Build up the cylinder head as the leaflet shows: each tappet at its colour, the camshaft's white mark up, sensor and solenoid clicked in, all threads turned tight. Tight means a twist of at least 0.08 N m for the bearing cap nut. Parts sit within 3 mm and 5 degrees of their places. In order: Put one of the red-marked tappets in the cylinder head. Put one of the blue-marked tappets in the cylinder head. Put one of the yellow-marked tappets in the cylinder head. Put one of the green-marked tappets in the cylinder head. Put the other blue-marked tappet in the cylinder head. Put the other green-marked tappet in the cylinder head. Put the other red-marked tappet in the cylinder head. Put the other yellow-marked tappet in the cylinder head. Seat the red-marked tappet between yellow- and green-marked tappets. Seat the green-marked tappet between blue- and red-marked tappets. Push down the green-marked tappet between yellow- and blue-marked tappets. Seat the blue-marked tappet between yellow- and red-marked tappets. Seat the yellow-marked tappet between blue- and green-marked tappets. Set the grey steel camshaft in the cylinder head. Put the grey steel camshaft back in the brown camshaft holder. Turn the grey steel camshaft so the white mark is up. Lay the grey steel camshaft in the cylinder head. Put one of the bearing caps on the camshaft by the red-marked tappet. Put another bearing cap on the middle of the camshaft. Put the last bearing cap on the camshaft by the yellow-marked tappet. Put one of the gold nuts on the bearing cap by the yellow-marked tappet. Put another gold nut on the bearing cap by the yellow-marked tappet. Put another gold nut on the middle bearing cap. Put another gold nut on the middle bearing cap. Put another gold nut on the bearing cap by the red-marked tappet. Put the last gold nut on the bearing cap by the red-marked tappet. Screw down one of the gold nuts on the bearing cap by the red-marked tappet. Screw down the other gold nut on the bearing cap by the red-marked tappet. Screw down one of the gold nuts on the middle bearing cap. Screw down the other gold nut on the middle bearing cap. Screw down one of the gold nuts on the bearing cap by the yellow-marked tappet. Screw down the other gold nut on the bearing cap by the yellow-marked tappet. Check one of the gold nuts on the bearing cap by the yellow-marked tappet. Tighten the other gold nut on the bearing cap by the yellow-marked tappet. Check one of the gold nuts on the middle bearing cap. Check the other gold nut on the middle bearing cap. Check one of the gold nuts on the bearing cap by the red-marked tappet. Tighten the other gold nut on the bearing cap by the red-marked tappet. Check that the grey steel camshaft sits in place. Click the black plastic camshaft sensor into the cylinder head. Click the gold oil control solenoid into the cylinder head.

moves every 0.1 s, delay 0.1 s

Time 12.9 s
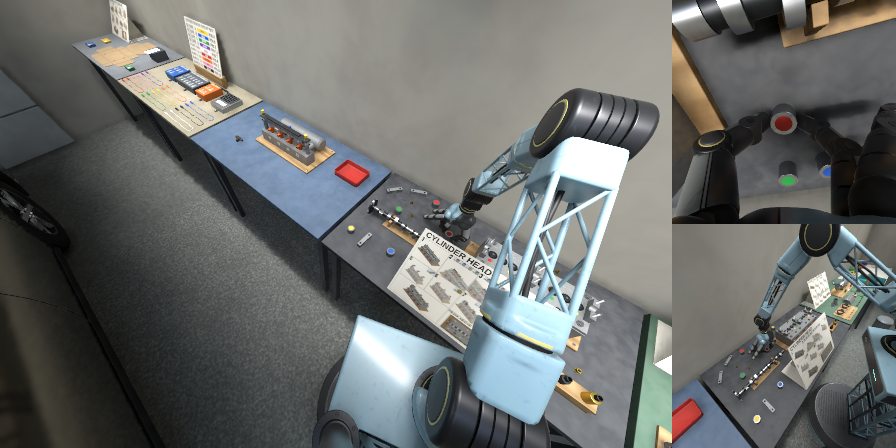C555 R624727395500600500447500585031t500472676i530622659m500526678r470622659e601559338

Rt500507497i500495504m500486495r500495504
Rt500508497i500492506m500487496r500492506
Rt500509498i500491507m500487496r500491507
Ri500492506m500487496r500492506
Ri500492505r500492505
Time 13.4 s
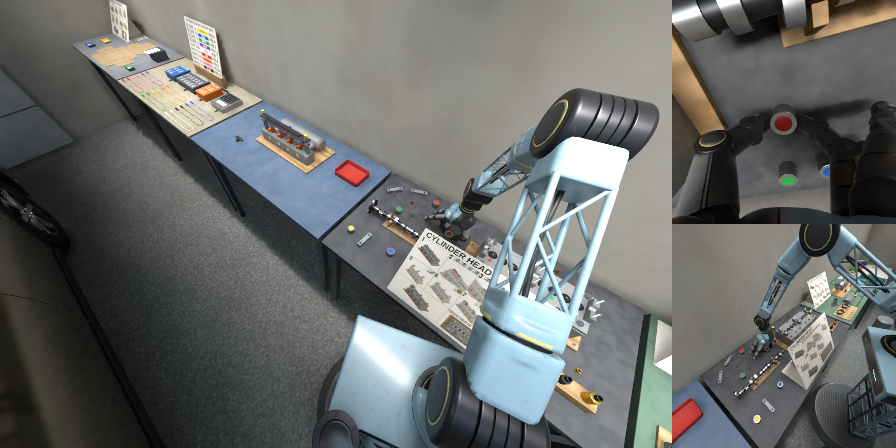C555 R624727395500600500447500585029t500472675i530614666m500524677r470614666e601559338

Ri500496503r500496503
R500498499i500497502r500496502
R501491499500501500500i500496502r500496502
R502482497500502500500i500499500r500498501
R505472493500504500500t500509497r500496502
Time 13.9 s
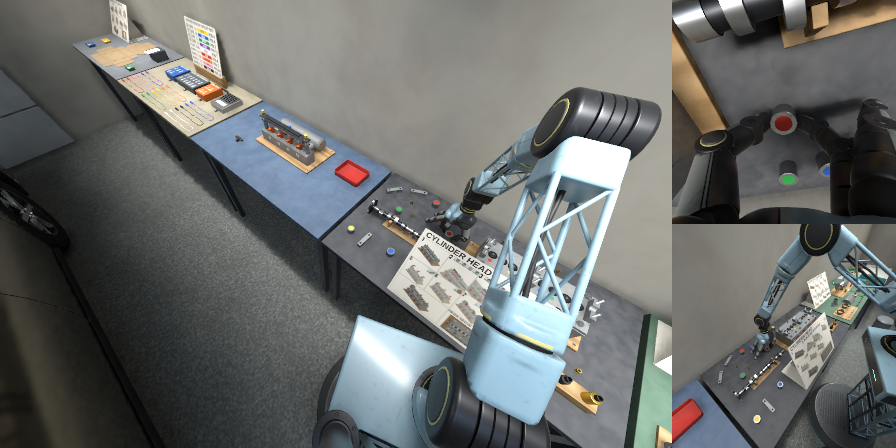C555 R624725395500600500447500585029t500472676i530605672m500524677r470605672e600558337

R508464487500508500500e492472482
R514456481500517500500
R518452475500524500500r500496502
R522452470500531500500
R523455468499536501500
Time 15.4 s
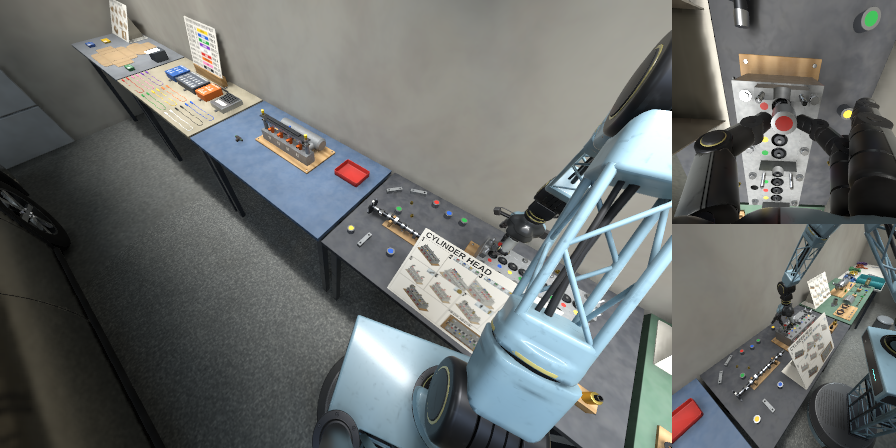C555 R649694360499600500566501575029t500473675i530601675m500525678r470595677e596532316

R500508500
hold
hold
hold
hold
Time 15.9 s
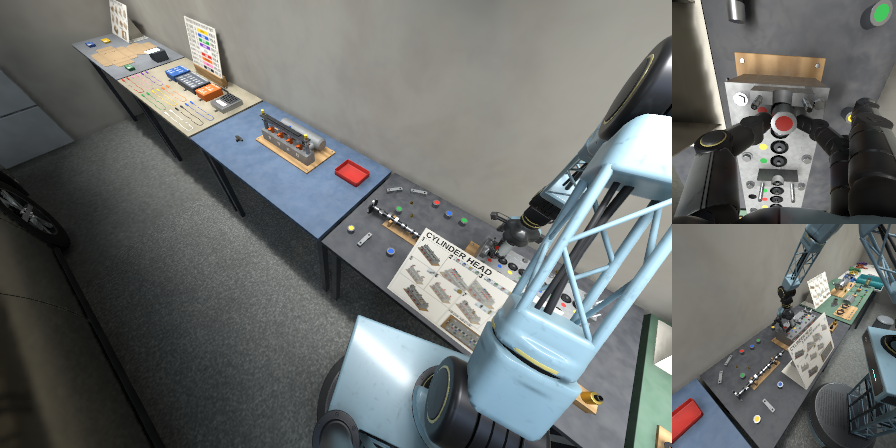C555 R650698359500600500566500575029t500473675i530601675m500525678r470595677e598534317

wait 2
R501501497504501504500e511499494
R502503494507501508500e523499486
R503504494506500506500e522501486
R502504498e514502492
R499503501e507502497
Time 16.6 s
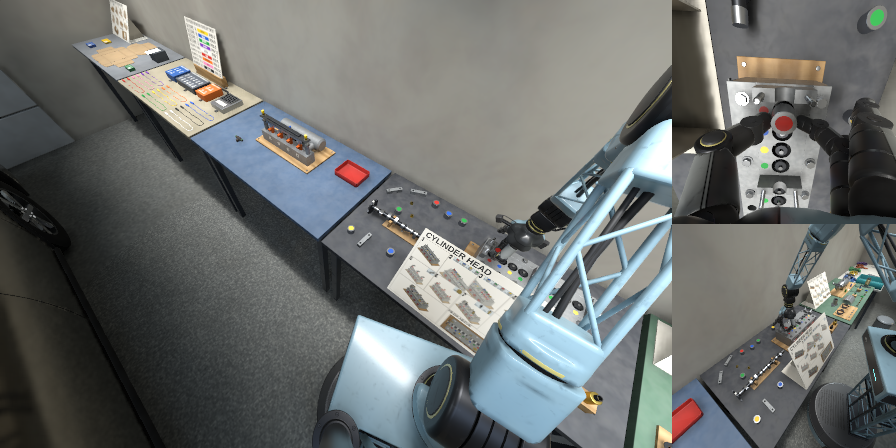C555 R650700358493600507566500575029t500473675i530601675m500525678r470595677e603534314

R499504500
R501504499
R501504499
R501503499499500499500
R501502499497500497500
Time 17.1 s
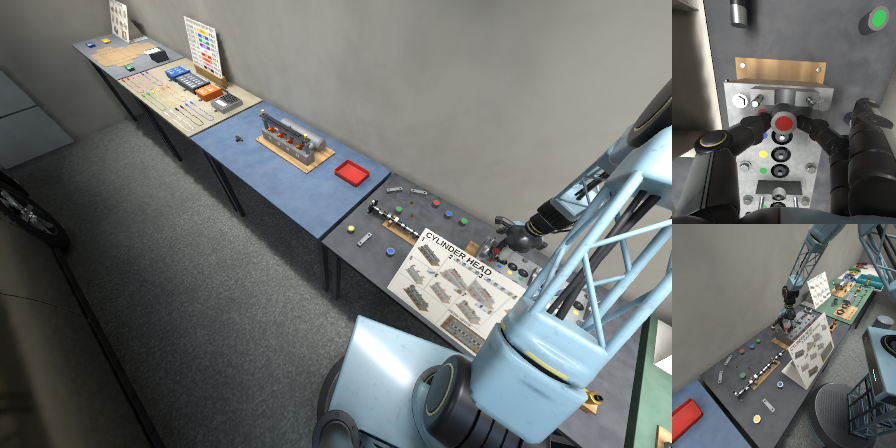C555 R650702358492599507566500575029t500473675i530601675m500525678r470595677e606535313

R499501501495500495500
R497502502494500494500
R497503502
R498504501499500498500
hold
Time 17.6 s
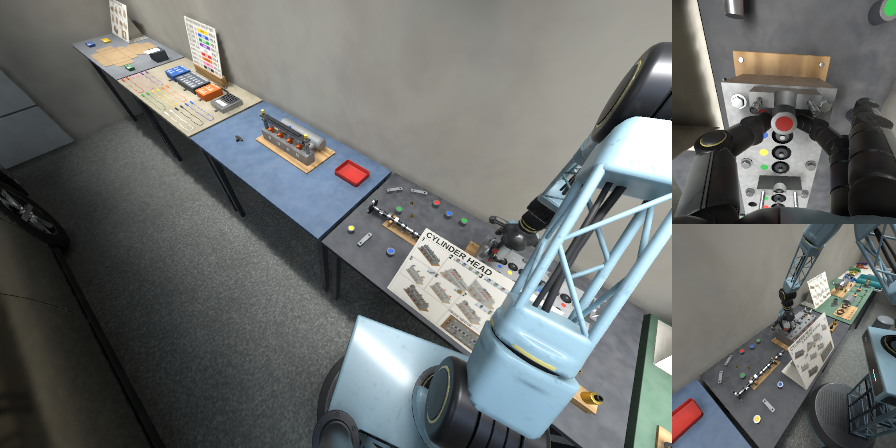C555 R650703358499600500566500575029t500473675i530601675m500525678r470595677e599537320

hold
hold
R500504500
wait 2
R500500500
R499497500
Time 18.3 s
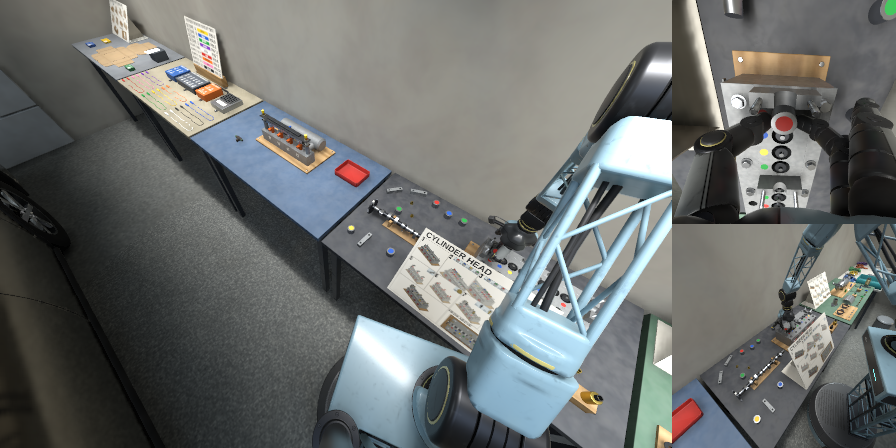C555 R650703358500600500566500575029t500473675i530601675m500525678r470595677e598537320

R499493500
R500491500
R500494500
hold
hold
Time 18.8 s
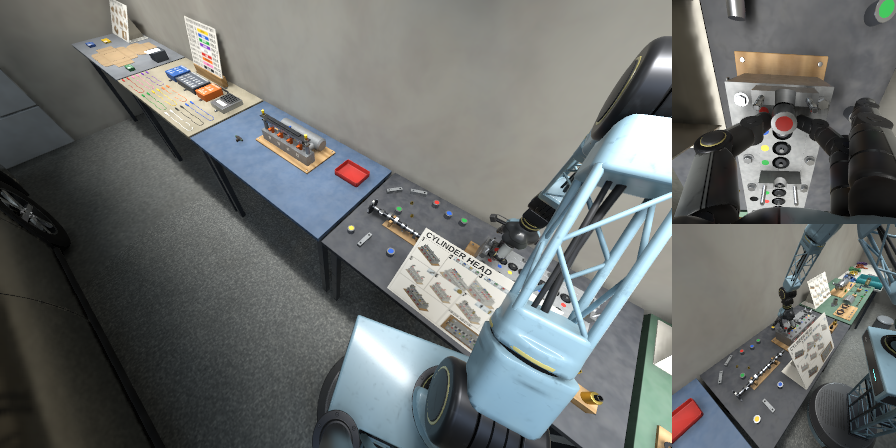C555 R650700358500600500567500575029t500473675i530601675m500525678r470595677e597535319

hold
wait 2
R501500499503500504500e513499492
R502500498507500508500
R504500497506500507500
hold
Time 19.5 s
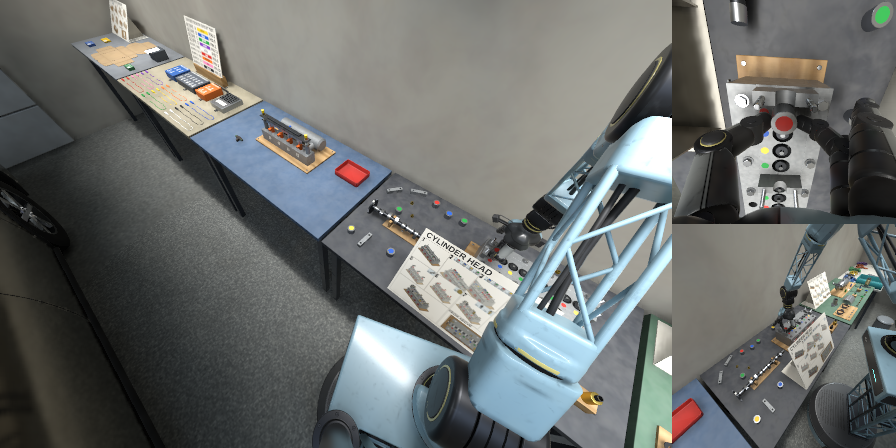C555 R650700358495600505566500575029t500473675i530601675m500525678r470595677e602535315

R498501501
R499503501
R501504499
R501504499
R500503499499500499500
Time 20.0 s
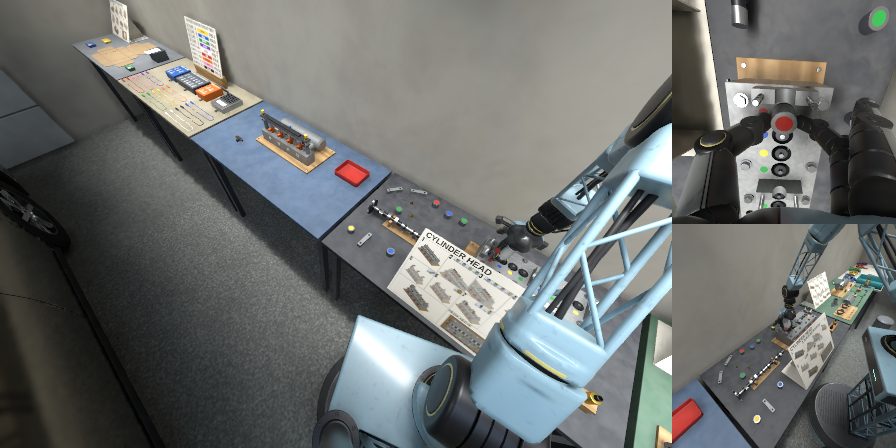C555 R650701358492599507566500575029t500473675i530601675m500525678r470595677e605535314

R501502499498500497500e488502510
R499502501496500495500e479503517
R497502502494500494500
R498502502496500495500
R499503501
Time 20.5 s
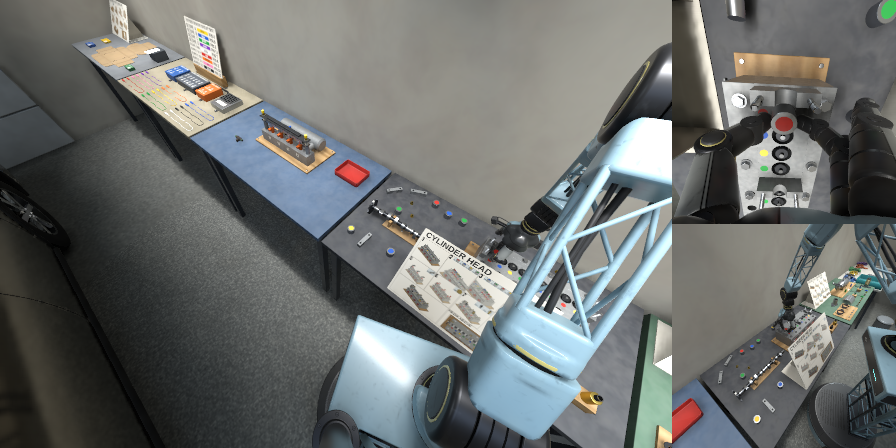C555 R650703358498600501566500575029t500473675i530601675m500525678r470595677e599537320

R500504500
hold
hold
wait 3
R500506500
R500507500t500506499i500506497m500489497
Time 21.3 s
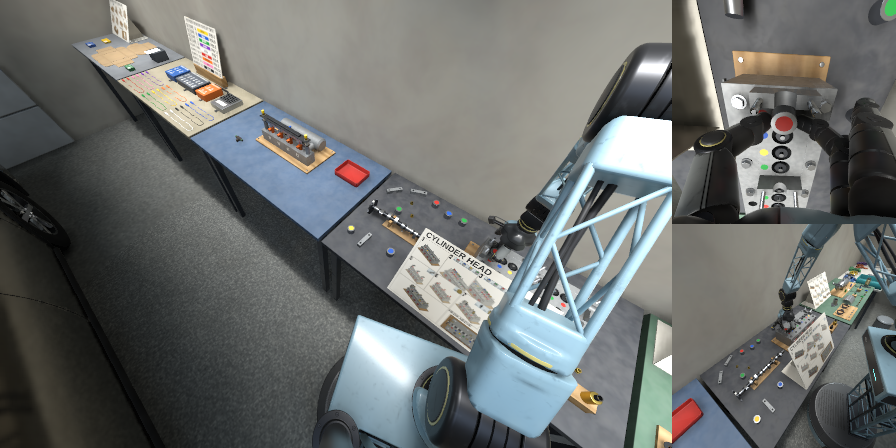C555 R650703358500600500566500575029t500473675i530601675m500525678r470595677e597537321

Rt500502500i500502499m500496499
R500508500t500499500i500499501m500501500
hold
Rt500499500m500501500
Rt500498501m500502501
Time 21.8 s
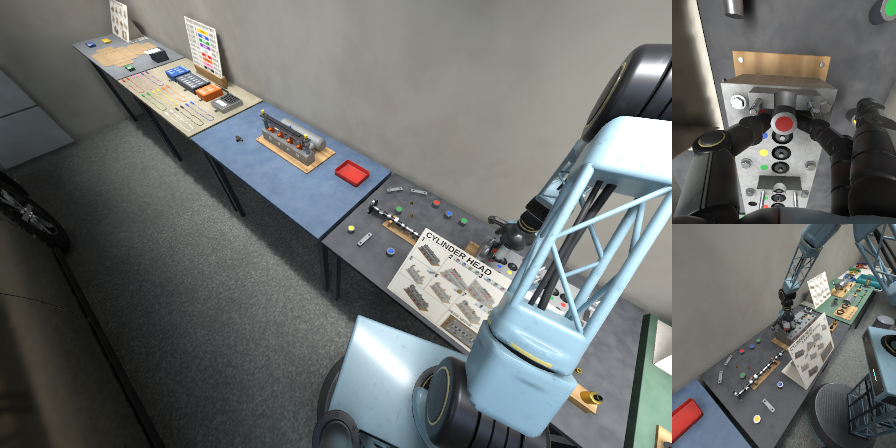C555 R650703358500600500566500575030t500472674i530602674m500525677r470595677e597537322

Rt500496501i500504498m500505501r500505497
Rt500490502i500510493m500510502r500514493
Rt500488502i500510493m500512502r500517491
Rt500487502i500515489m500512502r500516490
Rt500486503m500512502r500513491
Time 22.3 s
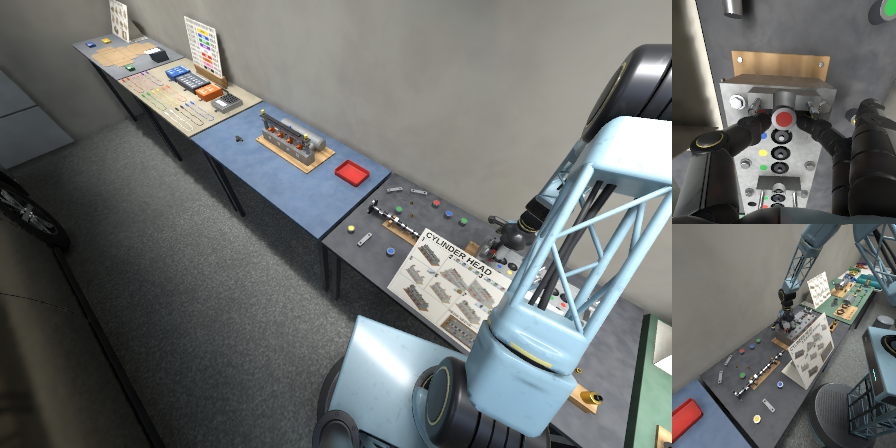C555 R650703359500600500566500575035t500470674i530606672m500528677r470607670e597537322

Rt500487503i500510492m500512502r500511491
Rt500487503i500505496m500511502r500509493
Rt500487503i500505496m500509502
Rt500492502i500509492m500505501r500503497
Rt500500501i500507494m500498500r500501499
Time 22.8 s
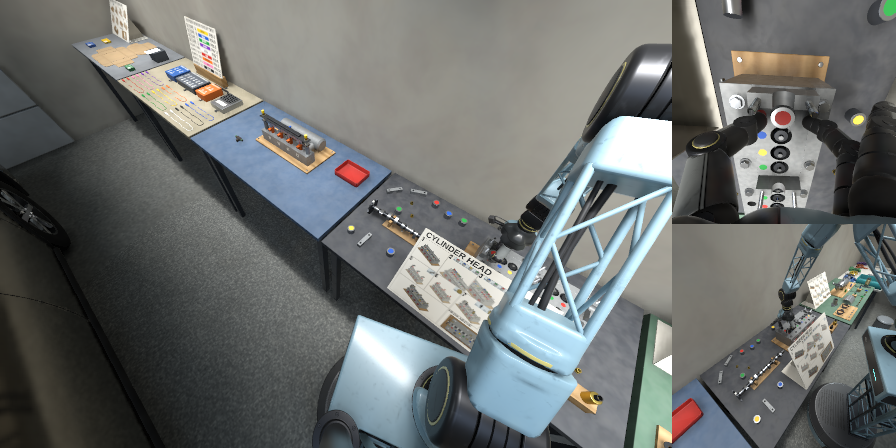C555 R650703359500600500566500575048t500464675i530618663m500536677r470623658e597537322

Rt500505500i500502498m500491499r500496503
R498506499t500509498i500496503m500485497r500493506
R499499499i500491507m500486497r500492506
R500489500t500507499i500494505m500491498r500494505
R500474500t500501500i500499501m500499500r500499501
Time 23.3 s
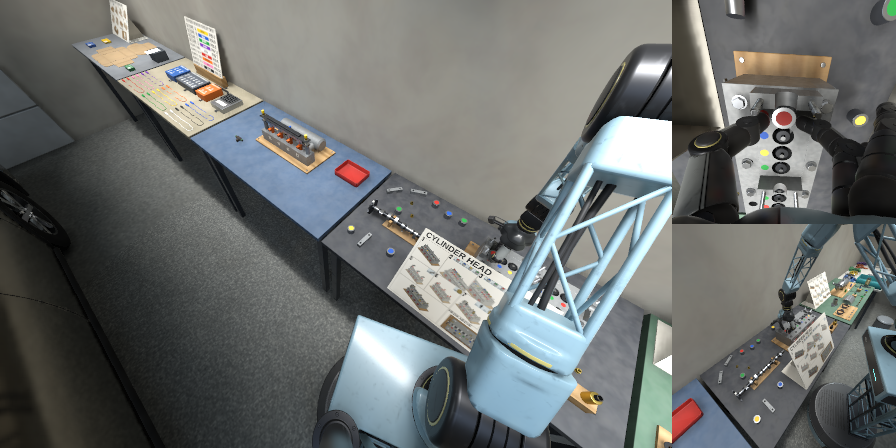C555 R650703358499600499566501575031t500470674i530618663m500524675r470618662e597537321

R496462500500499500500t500494502i500506495m500508503r500505496
R481460502500493500500t500490502i500509493m500513503r500508493
R465463506500485500500m500511503r500507494
R453469507499477500500m500507501
R447474508499471500500i500501499
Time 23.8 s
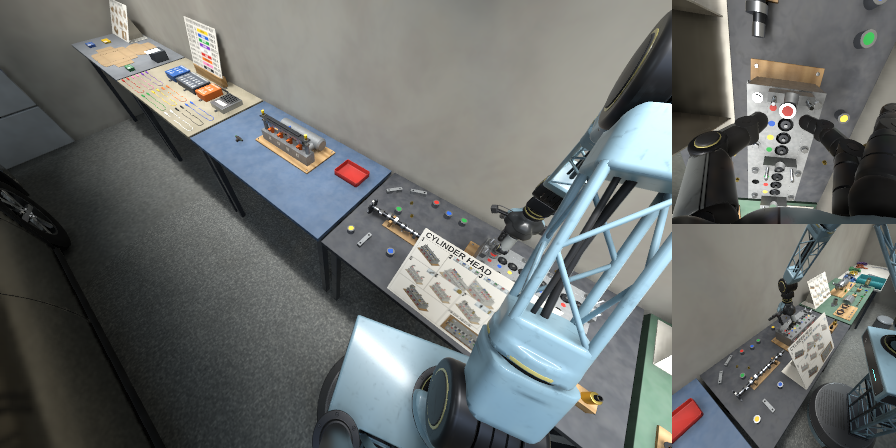C555 R642685359500600501558499582044t500465675i530624658m500533678r470623659e586525312

R446478509499466500500r500501499
R446478509499464500500i500502498
R448479508500463501500
R450479508500462501500
R452480507499462500500
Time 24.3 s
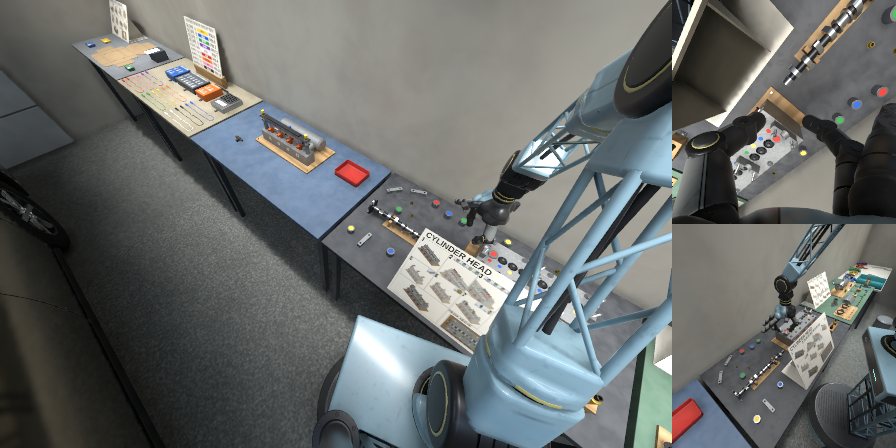C555 R613672364501600500498500600050t500463676i530623659m500536678r470625657e574514299

R452480508499462500500
R451481509499463501500
R451482508500463501500
R448483508500463501500
R445486509500464501500
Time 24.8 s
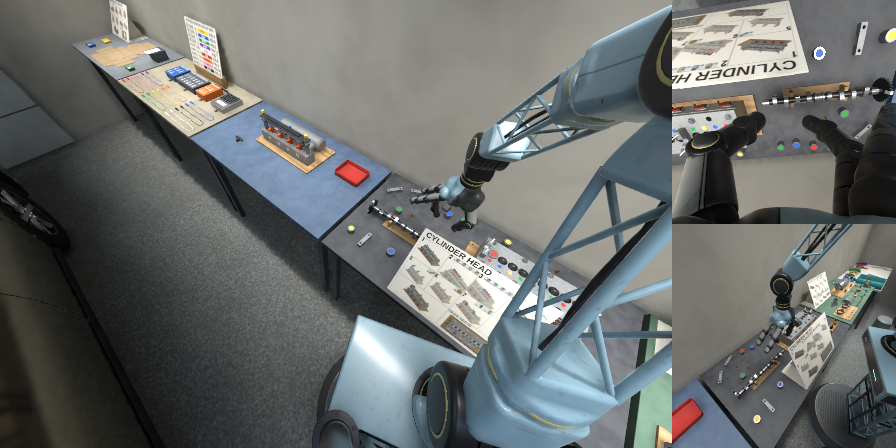C555 R587661368501600500432500573050t500463676i530623659m500536678r470625657e567509289

R443494510500466500500e486499500
R445506509500470500500e487503510
R456526507499479501500e492510524
R472545505500489501500
R488558503500496501500
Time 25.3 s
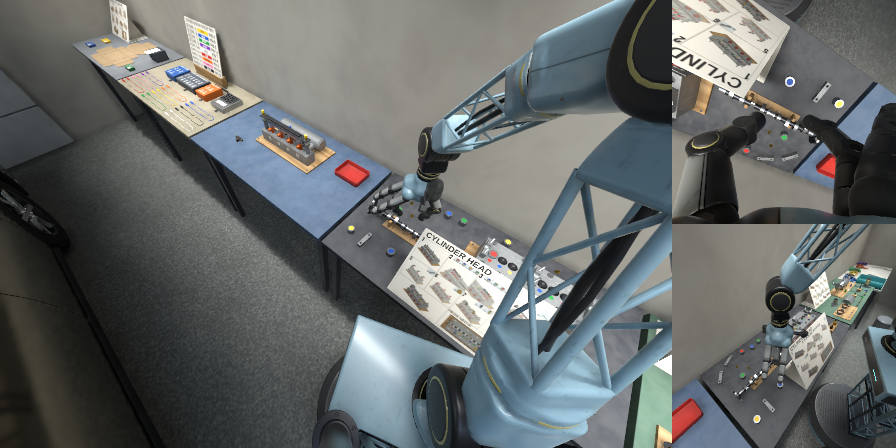C555 R558662373501600500403501524050t500463676i530623659m500536678r470625657e561509292

R497561501
R501561500
R501560500
R501555499501500500500
R502548499
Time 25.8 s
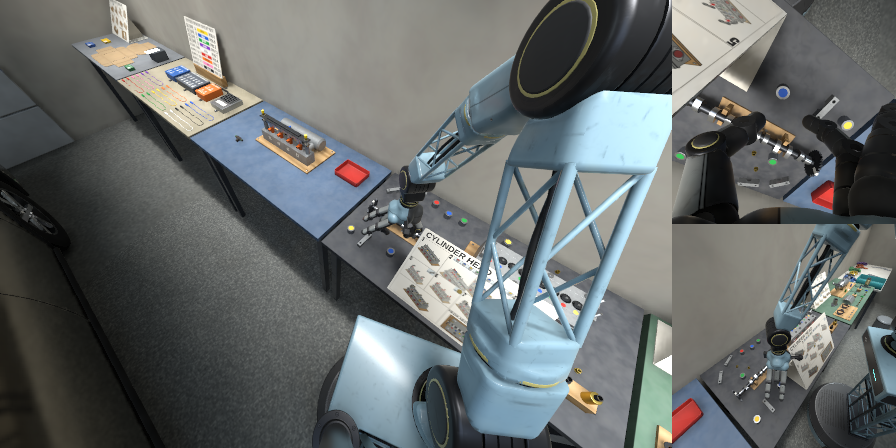C555 R554694373500600499402500520050t500463676i530623659m500536678r470625657e560524317

R502538500
R501531500
R501523499
R501515499
R501507500
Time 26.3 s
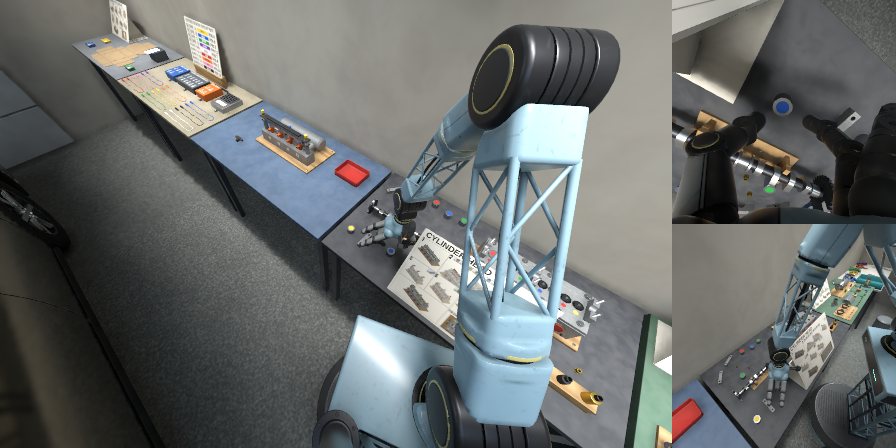C555 R555714373500600499402500520050t500463676i530623659m500536678r470625657e560537331

hold
hold
R500500499
hold
hold
R500500500
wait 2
R500509500500497500500
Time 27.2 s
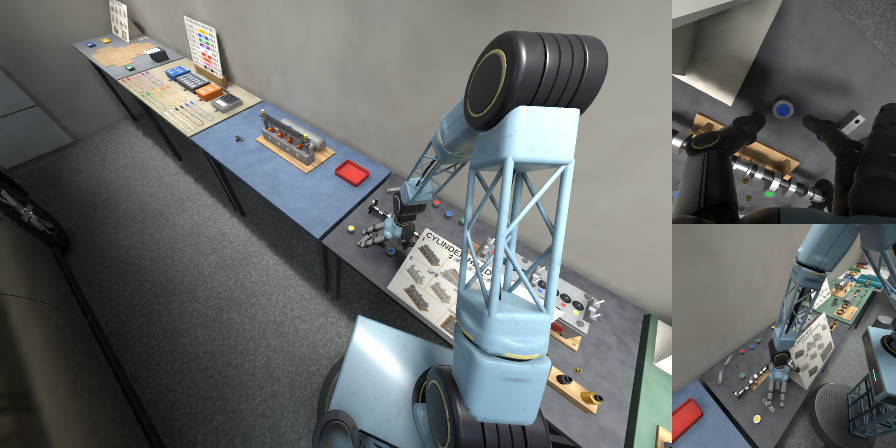C555 R555716373500600500402500520050t500463676i530623659m500536678r470625657e560538332

R501517501500494500500
R501521501
R501519500
R500514500
R500509500
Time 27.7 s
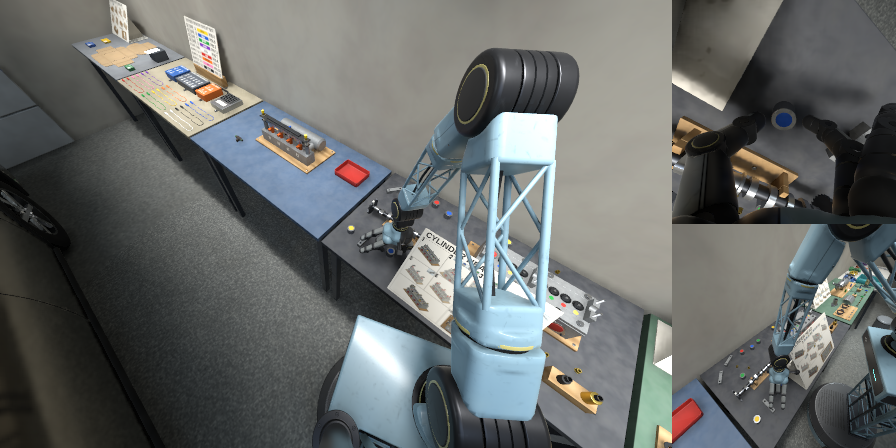C555 R555725373500600500401500514050t500463676i530623659m500536678r470625657e560544338

R500504500
hold
hold
Rt500503500i500502498m500496500
Rt500506500m500493500
Rt500510500m500490500
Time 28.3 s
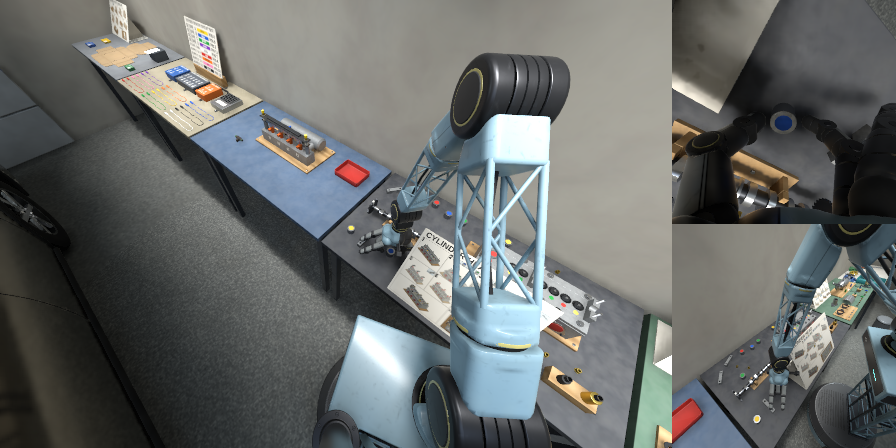C555 R555726373500600500401500515047t500464676i530622659m500534678r470625657e559546339

Rt500511500m500489500
Rt500501500m500497499r500500501
Rt500503499i500501499m500494498r500496503
Rt500506498i500497503m500488496r500493506
Rt500509497i500493506m500487496r500493506
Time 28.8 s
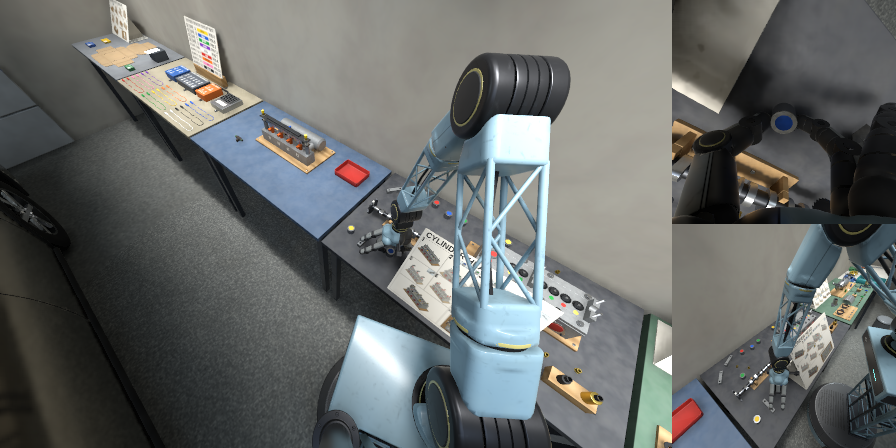C555 R555726373500600500401500515031t500471676i530621660m500525678r470622659e559546339

Rt500510497i500491507m500487496r500492506
Ri500492506m500487496r500492506
Ri500494504r500492506
Ri500495503r500492505
Ri500495503r500492505
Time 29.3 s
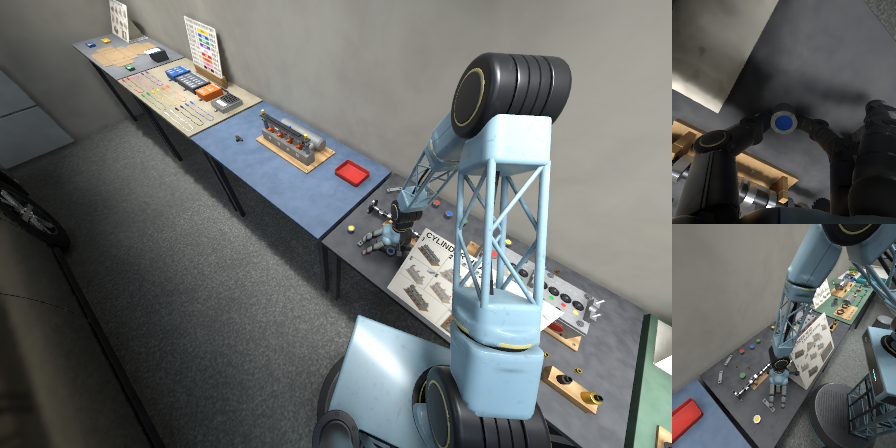C555 R555726373500600500401500514029t500472675i530610669m500524677r470614665e560546339

Ri500494504r500492505
Ri500494504r500492505
hold
Ri500499500r500492505
hold
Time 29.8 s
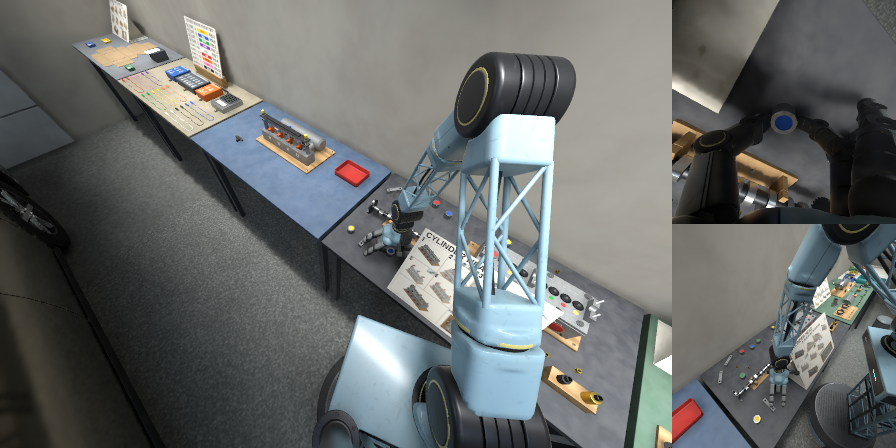C555 R555726373499600500401499514029t500472675i530602674m500524677r470612667e561546339

R500500500
R500493500i500497501r500492505
R500485500i500495502r500492505
R500473500i500495502r500492505
R500462500i500495502r500491504
